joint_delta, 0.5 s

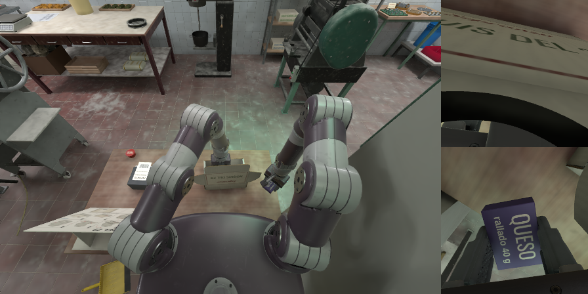R joints 13 31 32 115 -9 1 41, 334 -251 150, 0 0 -100, 70 71 0, 49. L joints -26 68 -10 102 6 24 -154, 424 -2 120, -8 -1 -100, -8 100 0, 56. Torso joints 886. Base. Head 0 54. Camera 15 -1 912, 58 0 -81, 0 -100 0

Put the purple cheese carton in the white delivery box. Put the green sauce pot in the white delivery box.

R500627303540563529303497 L418594494348549599530497 T501 B500500500 E499500
